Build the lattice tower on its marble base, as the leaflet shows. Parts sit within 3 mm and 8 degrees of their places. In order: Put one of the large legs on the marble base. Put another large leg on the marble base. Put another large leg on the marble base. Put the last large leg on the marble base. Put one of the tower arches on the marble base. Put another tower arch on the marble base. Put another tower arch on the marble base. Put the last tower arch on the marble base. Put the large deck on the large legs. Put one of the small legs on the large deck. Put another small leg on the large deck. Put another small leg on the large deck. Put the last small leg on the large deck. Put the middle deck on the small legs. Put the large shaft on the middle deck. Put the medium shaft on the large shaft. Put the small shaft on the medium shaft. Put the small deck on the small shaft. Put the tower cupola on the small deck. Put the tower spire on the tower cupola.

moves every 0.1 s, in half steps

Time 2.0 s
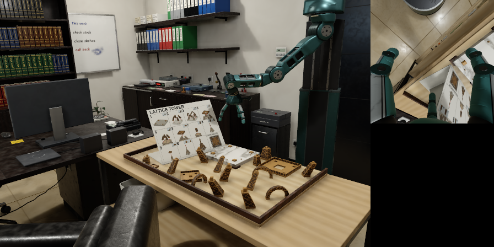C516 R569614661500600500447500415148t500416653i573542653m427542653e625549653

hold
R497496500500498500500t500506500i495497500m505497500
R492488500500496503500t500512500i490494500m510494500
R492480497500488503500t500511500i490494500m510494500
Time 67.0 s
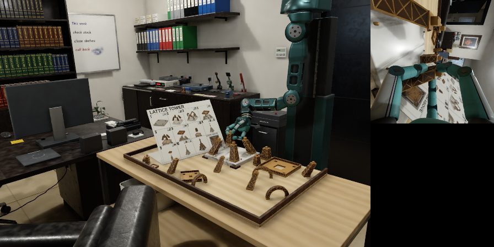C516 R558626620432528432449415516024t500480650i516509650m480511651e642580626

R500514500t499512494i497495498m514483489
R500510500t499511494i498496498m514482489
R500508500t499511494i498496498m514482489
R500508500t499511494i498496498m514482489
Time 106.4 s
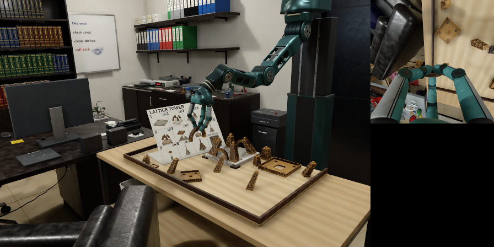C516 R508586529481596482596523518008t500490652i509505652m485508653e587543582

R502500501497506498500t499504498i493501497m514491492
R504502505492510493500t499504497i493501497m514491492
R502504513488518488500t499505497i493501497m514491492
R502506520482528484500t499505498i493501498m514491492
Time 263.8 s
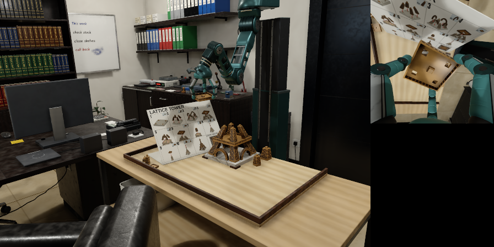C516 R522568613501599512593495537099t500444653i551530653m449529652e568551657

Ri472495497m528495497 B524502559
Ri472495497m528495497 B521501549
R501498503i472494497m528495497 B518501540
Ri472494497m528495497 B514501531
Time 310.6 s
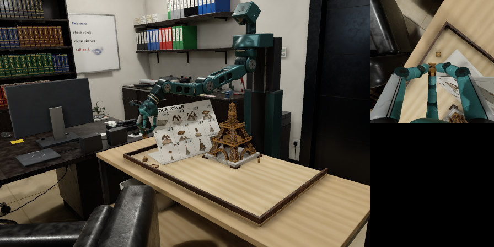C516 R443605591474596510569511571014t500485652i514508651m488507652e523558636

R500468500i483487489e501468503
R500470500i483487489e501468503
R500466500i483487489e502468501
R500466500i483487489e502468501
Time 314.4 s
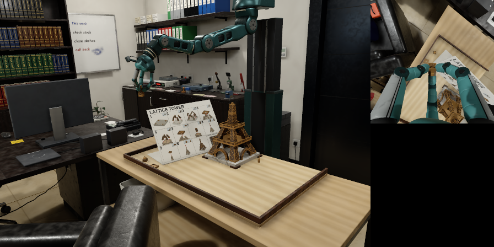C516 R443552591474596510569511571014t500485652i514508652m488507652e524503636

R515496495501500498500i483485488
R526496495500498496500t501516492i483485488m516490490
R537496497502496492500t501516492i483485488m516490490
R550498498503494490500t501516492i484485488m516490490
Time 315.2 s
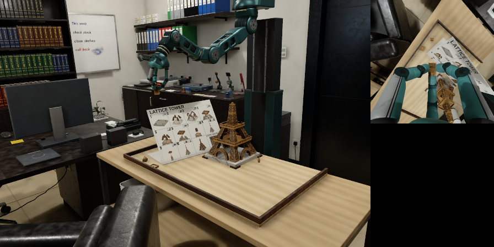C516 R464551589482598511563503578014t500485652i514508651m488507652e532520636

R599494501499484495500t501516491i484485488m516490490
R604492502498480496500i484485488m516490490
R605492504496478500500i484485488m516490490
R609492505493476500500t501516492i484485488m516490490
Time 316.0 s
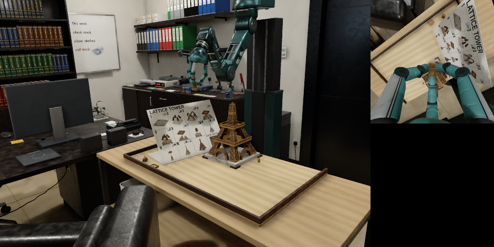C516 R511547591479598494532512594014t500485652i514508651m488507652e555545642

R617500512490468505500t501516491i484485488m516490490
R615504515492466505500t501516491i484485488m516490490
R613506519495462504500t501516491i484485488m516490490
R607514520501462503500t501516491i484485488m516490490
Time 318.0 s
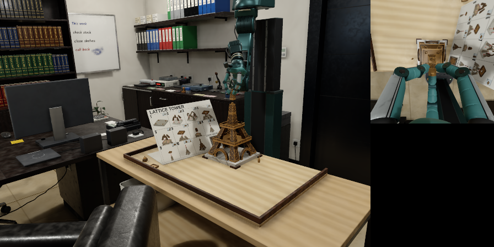C516 R556564602481597485477510597014t500485652i514508651m488507652e580563663

R499502502t501516492i484484488m515490491
R497506501501498498500t501516491i484484488m515490490
R497510501t501516491i484484488m515490490
R497512501t501516491i484484488m515490491
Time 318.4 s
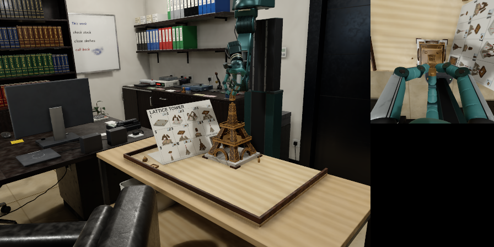C516 R556565602481597485476510597014t500485652i514508651m488507652e580563664

R499512502t501516491i484484488m515490491
R500510500502500501500t501516491i484484488m515490491
R500510500t501516492i484484488m515490491
R500510500t501516492i484484488m515490491
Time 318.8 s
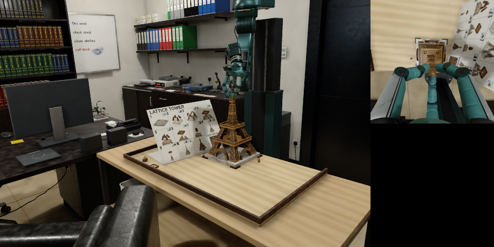C516 R556567602481597486476509597014t500485652i514508651m488507652e581563665

R500510500t501516492i484484488m515490491
R500508500t501516491i484484488m515490491
R500506500t501516491i484484488m515490491
Rt501516491i484484488m515490491
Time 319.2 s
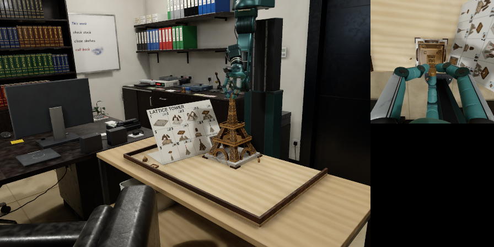C516 R556569602481597486476509597014t500485652i514508651m488507652e581564667

Rt501516491i484484488m515490491
Rt501516491i484484488m515490491
Rt501516492i484484488m515490491
Rt501516492i484484488m515490491
Rt501516492i484484488m515490491
Rt501516491i484484488m515490491
Rt501514492i485488490m513492492
Rt500506497i494494496m505496497
Rt500499500i501500500m499500500
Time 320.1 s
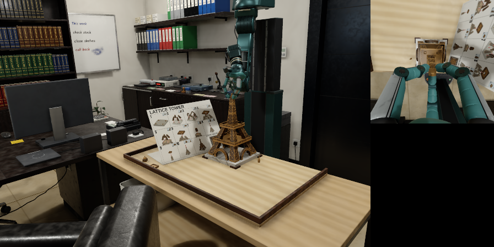C516 R556569602481597486476509597014t500485652i514508651m488507652e582564667

Rt500499500
Rt500498500i501501500m499501500
Rt500498500i501501500m498501500
Rt500496500i504502500m495503500
Rt500495500i505503500m494504500
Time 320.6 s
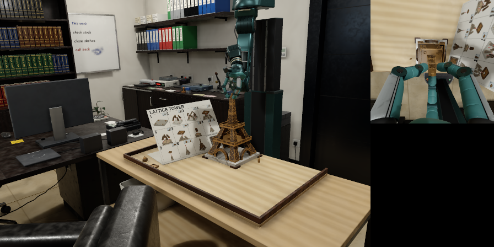C516 R556569602481597486476509597023t500480652i518510652m484509652e582564667

Ri504502500
hold
Rt500499500
R500494500
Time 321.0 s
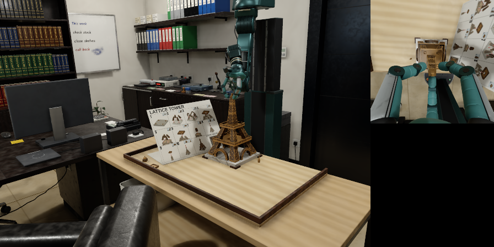C516 R556569602481597486476509597030t500477652i521512652m480512652e582564667

R500486500
R500474500
R500466500
R500470500
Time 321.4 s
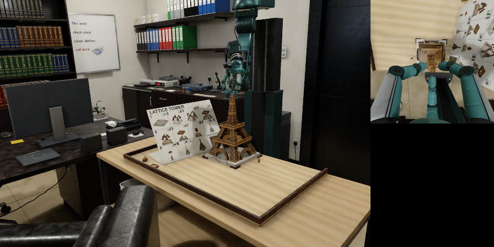C516 R556563602481597486476509597030t500477652i521512652m480512652e580562663

R500478500
R500488500
hold
hold
R499492497498500499500t500503500i497498500m503498500
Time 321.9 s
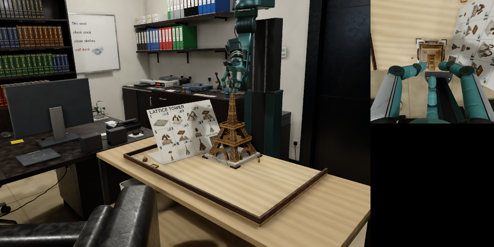C516 R556561602481597486476509597030t500477652i521512652m480512652e578562660

R500480493496500500500t500504500m504498500
R495464485491504499500
R487452478488508497500t500504500i497498500m504498500
R474448473484514495500t500504500i497498500m504498500
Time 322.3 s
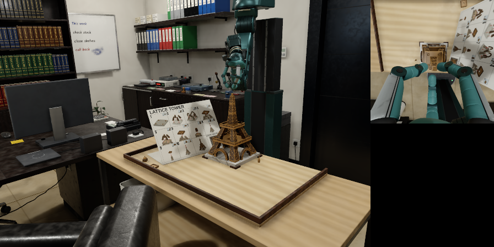C516 R554554599482596481479515597022t500481652i518510652m483510652e575559655

R462450470483522494500t500504500m504498500
R445464467484528492500t500504500i497498500m504498500
R425480466487530490500t500504500i497498500m504498500
R405498468497528493500t500504500i497498500m504498500
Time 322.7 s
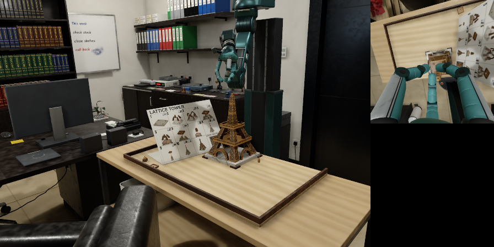C516 R543546591483595473499527596013t500486652i514508652m488507652e568555649

R390510469505526496500t500504500i497498500m504498500
R385522471509522496500t500504500i496498500m504498500
R383530474511520497500t500504500m504498500
R382534478510520499500t500504500i496498500m504497500
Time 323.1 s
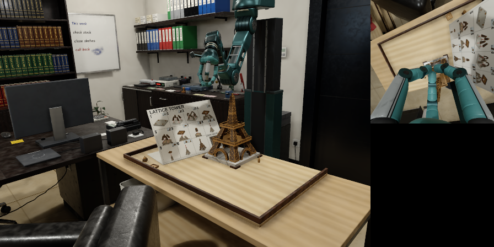C516 R519550585483597482517521596004t500491652i511506652m492505653e558549645

R383536481508520498500t500504500i496498500m504498500
R382538483505518499500t500504500i496498500
R382540483504518500500i496498500
R384542487503518499500t500502499
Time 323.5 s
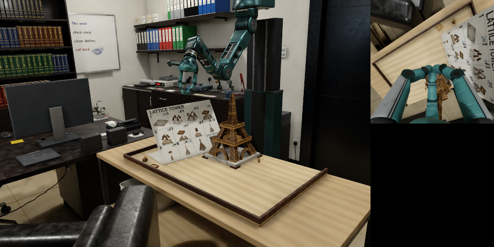C516 R493558582483598490531515594000t500492653i508505653m493504654e547541642

R386542488500518500500t500505497i495497497m508495496
R391540491496518502500t500506497i495497497
R397536492495518504500
R408532494493516508500i495497497
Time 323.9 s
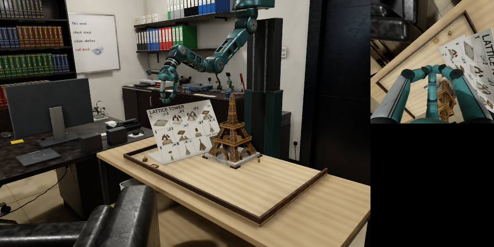C516 R469567580483598492544515589000t500493653i507504653m494504654e536530641

R419528496494514510500
R437524497494512510500
R452516499494508510500t500505497m507496496
R469512500496506507500
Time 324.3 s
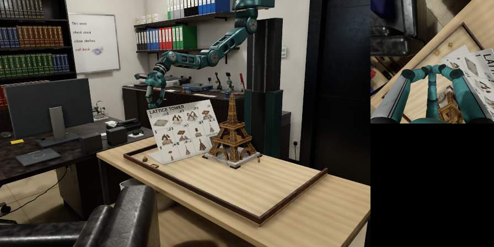C516 R455572579476596490550522584000t500493653i507504653m494504654e530522640

R482506499497504505500m506496496
R493504500
Rt500504497
Rt500504498
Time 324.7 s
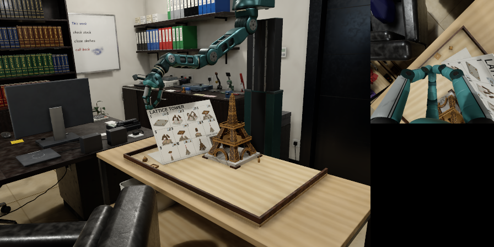C516 R452573579474596489551524582000t500492653i507504653m494504653e529520640

hold
hold
R501504498m506497497
R500512500e501510498
R500522500e500522500
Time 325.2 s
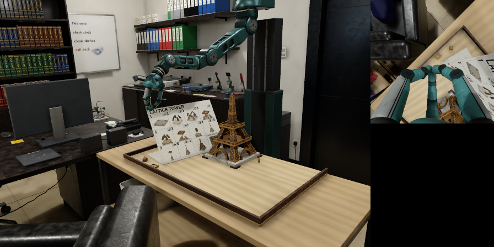C516 R452575579474596489551524583000t500492653i507504653m494504654e529521640

R500532500e500532500
R498538499t500504498e500536500
R498546499e500540500
R500552500m505497497e500542500
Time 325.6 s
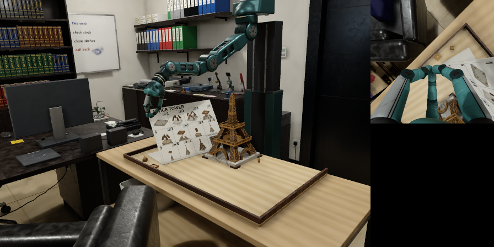C516 R452584579474596489551524582000t500492653i507504653m494504654e529529640

R500548500e500542500
R500544500e500542500
R500540500e500542500
R500538500e500542500
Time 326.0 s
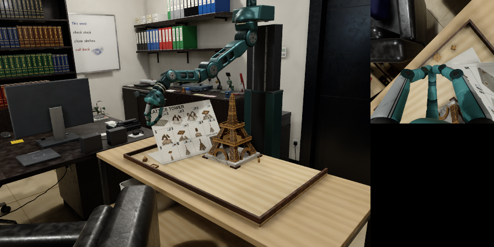C516 R452594579474596489551524583000t500492653i507504653m493504654e529538640

R500538500t500503498e500542500
R500542500e500542500
R500544500e500542500
R500542500e500542500
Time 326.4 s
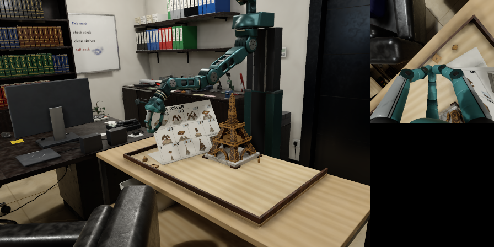C516 R452603579474596489551524583000t500492652i507504653m493504653e529547640

R500540500e500542500
R500540500e500542500
R500542500e500542500
R500540500e500542500
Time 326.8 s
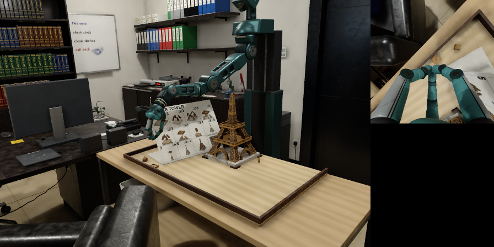C516 R452612579474596489551524583000t500492652i507504653m493504653e529556640

R500542500e500542500
R500542500e500542500
R500542500e500542500
R500540500e500542500
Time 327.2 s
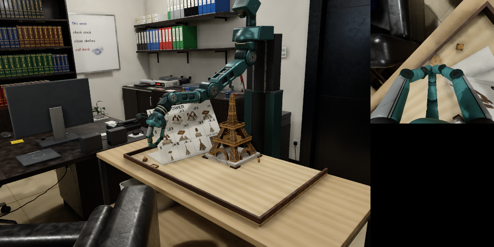C516 R452621579474596489551524583000t500492652i507504653m493504653e529565640

R500542500e500542500
R500542500e500542500
R500542500e500542500
R500540500e500542500
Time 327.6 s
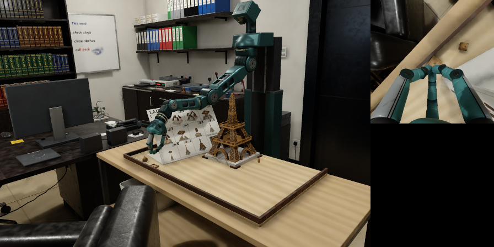C516 R452630579474596489551524583000t500492652i507504653m493504653e529575640

R500540500e500542500
R500538500e500542500
R500530500e500544500
R500522500t500503498e500534500
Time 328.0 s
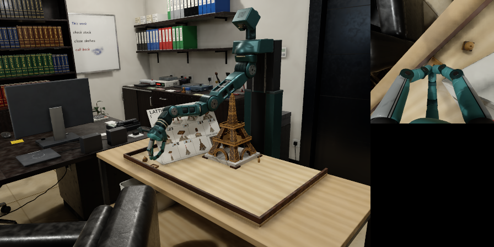C516 R452638579474596489551524583000t500492652i507504653m493504653e529584640

R502514501e500518500
Re500504500
hold
hold
hold
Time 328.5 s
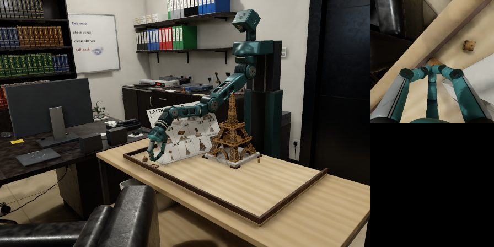C516 R452638579474596489551524583000t500492652i507504652m494504653e529586640

R500506500
R500510500502500501500m504497497
R499516502
R499522502
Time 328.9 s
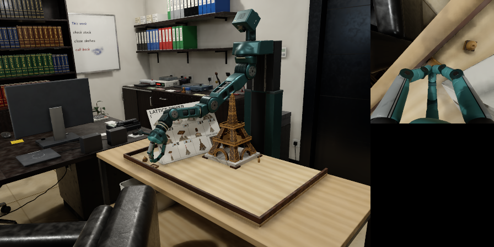C516 R452641579473596490551523583000t500492652i507504652m493504653e529586639

R500528500
R500526500
R500518500
R500512500
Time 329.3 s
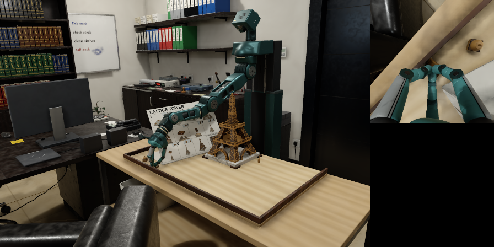C516 R452646579473596489551523583000t500492652i507504652m493504653e529585639

hold
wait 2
Ri496498498
R503504499
R505504499
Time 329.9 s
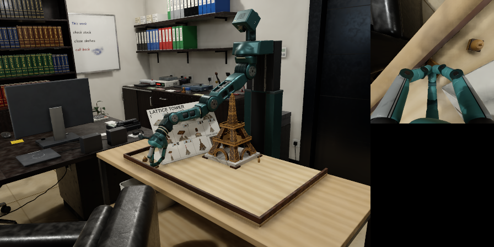C516 R452646579473596489551524583000t500492652i507504652m494504653e529584639

R509504496
R514502497
R517502494
R522504490
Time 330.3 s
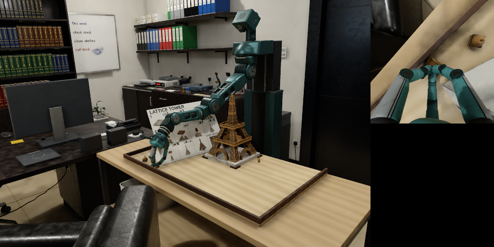C516 R454646579473596489551524583000t500492652i507504652m494503652e531588639

R528504489
R529504490m503498498
R531504491
R532504489t500503498
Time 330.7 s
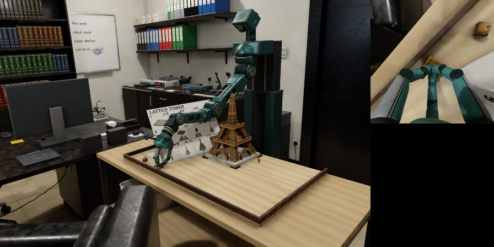C516 R460646577473596489551524583000t500492652i507504652m494504652e536594640

R531504488
R531504488
R532504489
R532504489i497498497
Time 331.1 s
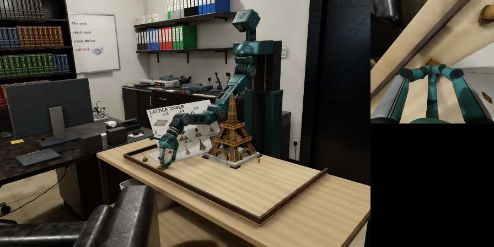C516 R466646575473596489551524583000t500492652i507504652m494503652e540598639

R529504490
R529504490i497498498
R524504491m502499498
R520504493t500502498
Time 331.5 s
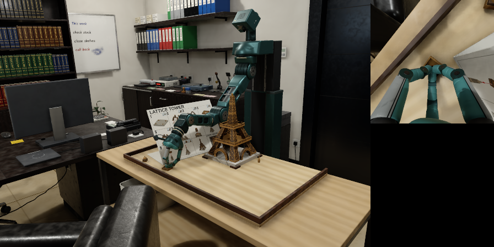C516 R472646573473596489551524583000t500492652i508504652m494503652e543601639

R516502493
R513502494t500502499
hold
hold
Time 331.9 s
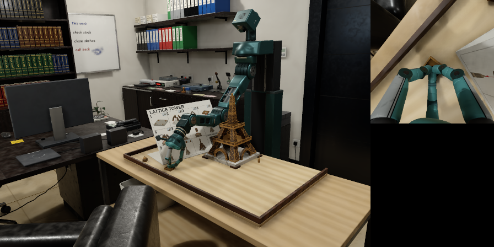C516 R474646572473596489551524583000t500491651i507504652m494504651e545602639

R500502500
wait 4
R500498500
R500492500
R500482500
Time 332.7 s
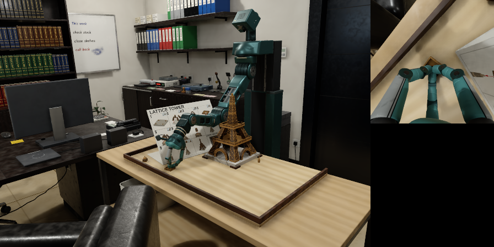C516 R474646572473596490551523583000t500491651i507504652m493504652e545602639

R498474499
R498478499t500499500i498499500m498501501
R500484500
Ri498499500
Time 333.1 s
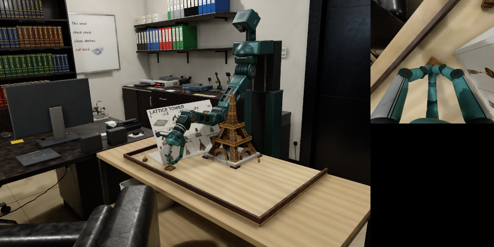C516 R474641572473596489551524583001t500490652i507504652m492505652e544602639

R500498500i498499500
Ri498499500m501500500
hold
Rt500497500i497499498m500500499
R500494500t500491500i504503499m493504500
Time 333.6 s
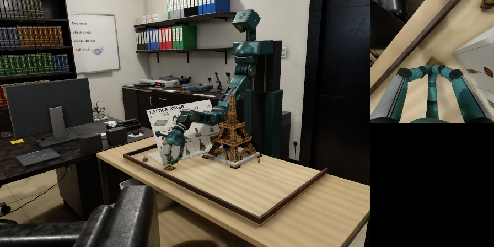C516 R474641572473596489551523583002t500489652i506503653m491505652e544602639

R497486501499502497500t500480501i518510500m481511501
R493474503496504488500t500475501i526515501m475514501
R491466504495506478500t500479500i523513500m479512500
R490462501504504477500
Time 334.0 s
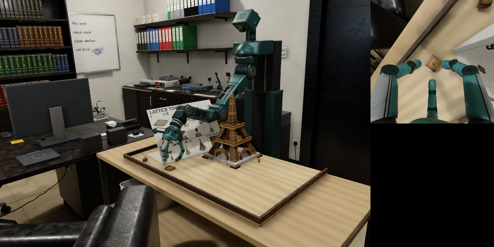C516 R473635572483598488556519581055t500463652i529517653m468518653e541598638

R491462499514500480500m495503499
R495468497516498481500t500499500m499500500
R499476497515500483500
R501488498510502487500t500501500
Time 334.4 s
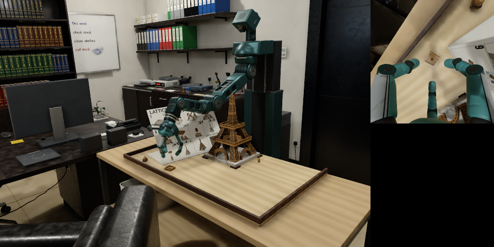C516 R473629572496600499557503582061t500460652i533519652m466520653e533582632

R503502499505504491500
R502512501m501499499
R500514500499502497500
hold
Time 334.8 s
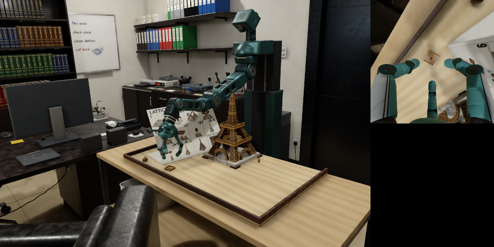C516 R473631572500600500559500581060t500461652i533519652m467519652e532578631

R500502500500500500500
R500500500
hold
hold
R500502500
